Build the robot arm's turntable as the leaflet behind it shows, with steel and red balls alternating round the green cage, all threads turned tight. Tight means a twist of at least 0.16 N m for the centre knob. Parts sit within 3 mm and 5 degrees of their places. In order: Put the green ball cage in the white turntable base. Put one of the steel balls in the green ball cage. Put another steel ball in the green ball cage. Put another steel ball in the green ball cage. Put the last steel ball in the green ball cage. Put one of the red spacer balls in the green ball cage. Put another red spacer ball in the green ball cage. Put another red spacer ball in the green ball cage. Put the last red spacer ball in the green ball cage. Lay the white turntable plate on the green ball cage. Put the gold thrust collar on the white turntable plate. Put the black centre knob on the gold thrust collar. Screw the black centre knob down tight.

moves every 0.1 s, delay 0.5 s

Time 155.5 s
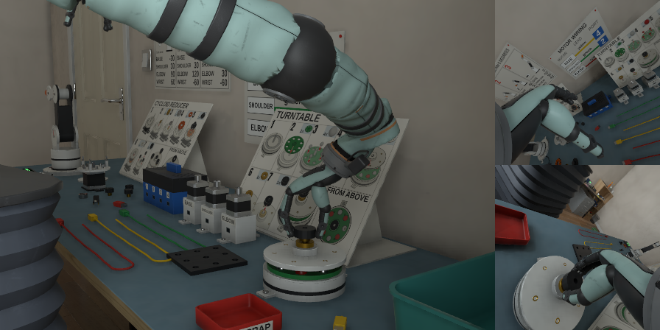C509 R524561460500600499415501553031t512517605i520561606m505560606e515494389 L415471541499600500436499423081t513510603i518411604m503410605e329447516

R498498498501540501500t502518495e502493490
R497499499501540501500m500490497e493520487
R499499499500545500500
R500498498501544499500
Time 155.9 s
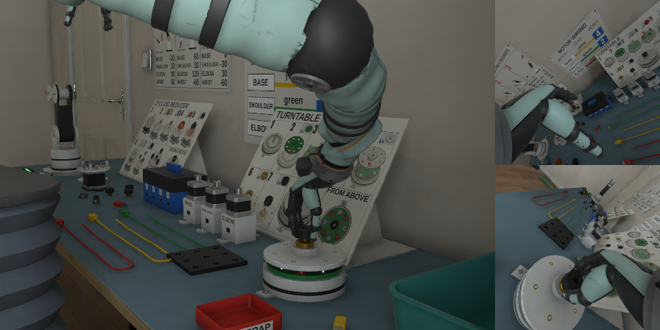C509 R524562460501600499466502594029t512519604i520561606m506560605e518491375 L415471540499600500436499423081t513510603i518411604m503410605e329447516

R500498499501535498500
R499498499500528499500
R500498499500525499500
R500498499500524499500
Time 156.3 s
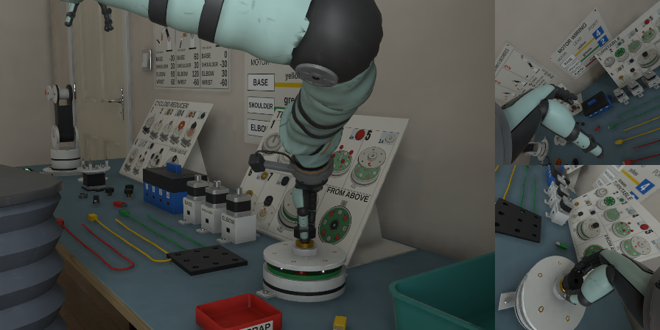C509 R524561460498600499537502593028t511519604i520560606m505560605e518493369 L416471541499600500436499423081t513510603i518411604m503410605e329447516

R500498498500525499500t506519495
R500498498499522499500
R500498498499515500500
R500498498500510500500t509520495
